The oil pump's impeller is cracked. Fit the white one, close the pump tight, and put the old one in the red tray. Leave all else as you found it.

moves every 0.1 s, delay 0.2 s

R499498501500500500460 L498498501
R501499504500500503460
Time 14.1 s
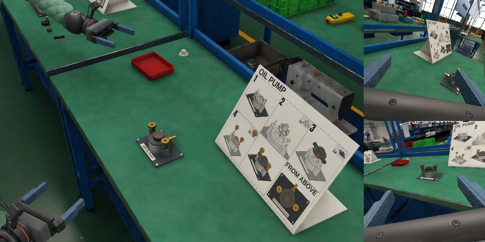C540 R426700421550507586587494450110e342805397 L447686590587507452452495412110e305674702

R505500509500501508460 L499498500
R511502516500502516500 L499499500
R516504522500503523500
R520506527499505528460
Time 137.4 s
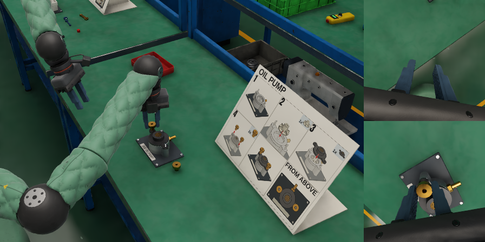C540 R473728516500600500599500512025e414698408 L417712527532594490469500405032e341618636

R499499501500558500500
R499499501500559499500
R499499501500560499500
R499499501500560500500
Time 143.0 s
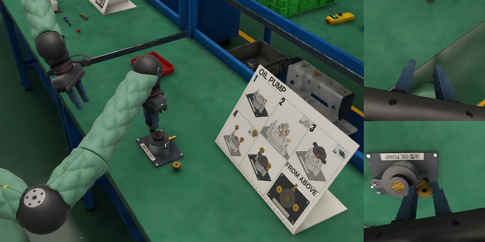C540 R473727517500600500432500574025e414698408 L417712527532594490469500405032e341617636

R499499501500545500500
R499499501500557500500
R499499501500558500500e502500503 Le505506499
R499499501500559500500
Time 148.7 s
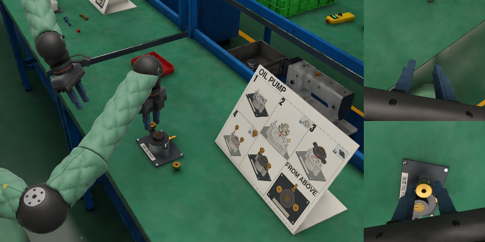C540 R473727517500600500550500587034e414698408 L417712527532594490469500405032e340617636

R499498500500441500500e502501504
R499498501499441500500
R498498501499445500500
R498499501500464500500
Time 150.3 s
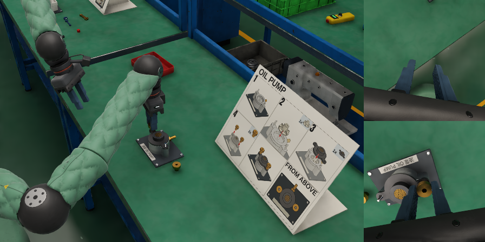C540 R473728517500600499469500595025e414699409 L417712527532594490469500405032e341617636

R499498501500560499500e502501504
R499498501500560499500
R499498501500560499500
R499498501500559499500
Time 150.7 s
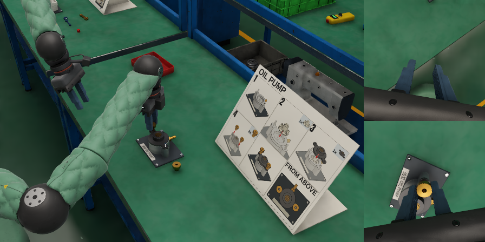C540 R473728516500600500549500587025e414698409 L417712527532594490469500405032e341617636

R499498501500558499500e502501504
R499498501500559499500
R499498501500559499500
R499498501500558499500e502501504
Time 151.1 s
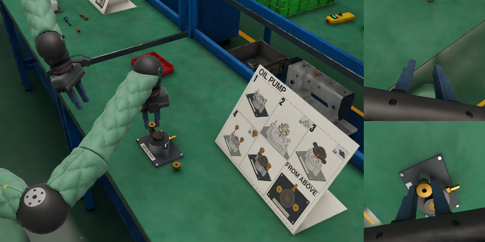C540 R473728516500600500598500522025e414698409 L417712527532594490469500405032e341617636

R499498501500559499500
R499498501500559499500
R499498501500558499500e502499504
R499498501500559499500
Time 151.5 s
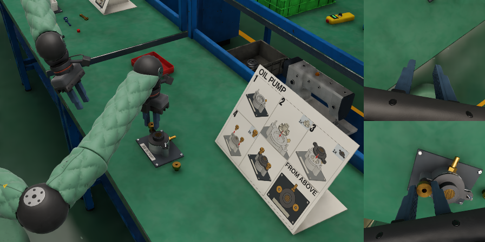C540 R473728516500600500582500442025e414698408 L417712527532594490469500405032e341617636

R499498501500560499500
R499498501500560499500
R499498501499558499500
R499498501499560500500
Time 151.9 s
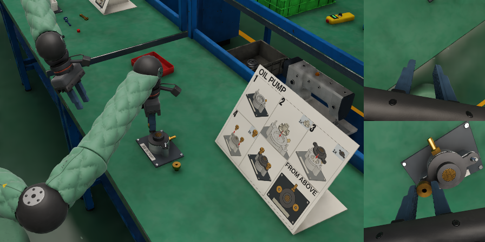C540 R473728517500600500512500401025e414697408 L417712527532594490469500405032e341617636

R499499501500559500500e502499504
R499499501500559500500
R499499501500558500500
R499499501500560500500
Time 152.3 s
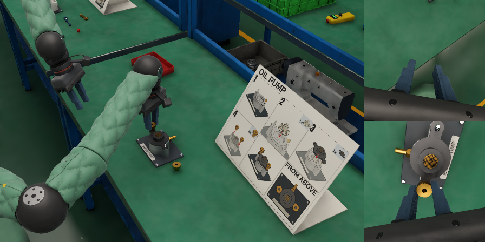C540 R473728517500600500434500425025e414697408 L417712527532594490469500405032e341617636

R499499501500555500500
R499499501500536500500
R499498501500515500500
hold
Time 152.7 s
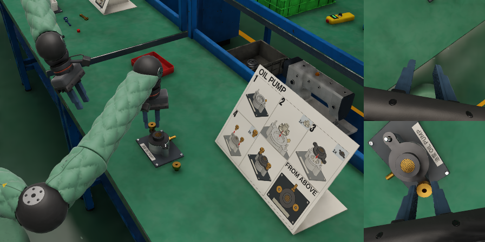C540 R473728517500600500400500494025e414697408 L417712527532594490469500405032e341617636

hold
R499498501500500500510
hold
hold
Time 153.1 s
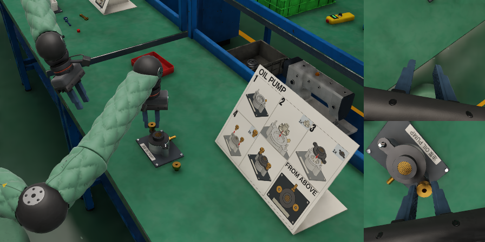C540 R473728517500600500400500500025e414697408 L417712527532594490469500405032e341617636

hold
R498498500500495500500
R498498500500476500500
R499498500500455500500e502500504
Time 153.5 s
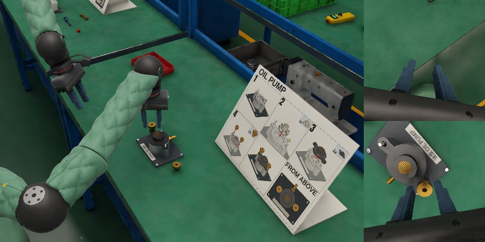C540 R473728517500600500400500500035e414697408 L417712527532594490469500405032e341617636

R499498500500444500500
R499498500500441499500
R498499501500441499500
R499498501500441500500
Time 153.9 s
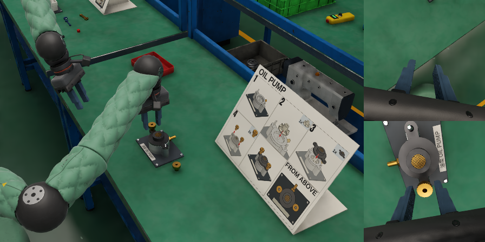C540 R473728517500600500419500441035e414696408 L417712527532594490469500405032e341617636

R499498501500442500500
R499498500500441500500e502501504
R498498500500441500500
R498498500500440500500
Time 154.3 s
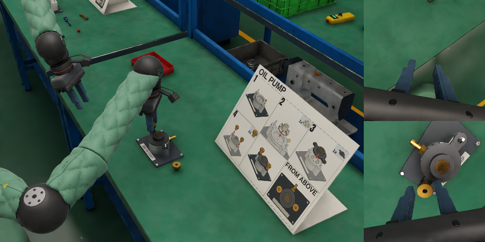C540 R473728517500600500489500401035e414698408 L417712527532594490469500405032e341617636

R498498501500441500500
R499498501500441499500
R499498501500440499500e502501504
R499499500500442500500
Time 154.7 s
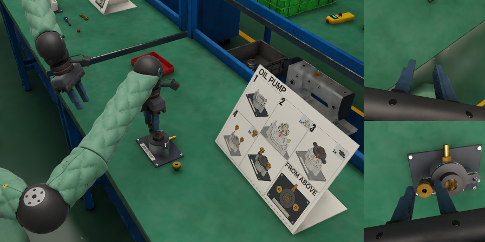C540 R473728517500600500567500426035e414698408 L417712527532594490469500405032e341617636

R499498500500441500500
R499498501500440500500
R499498501500440500500
R499498501500441500500e502502504
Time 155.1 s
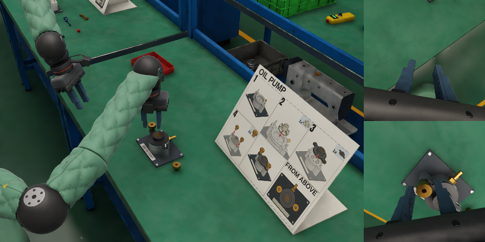C540 R473728517500600500600500500035e414698408 L417712527532594490469500405032e341617636

R498498500500440500500
R498498500499441500500
R498499500499441500500
R499499501500440500500
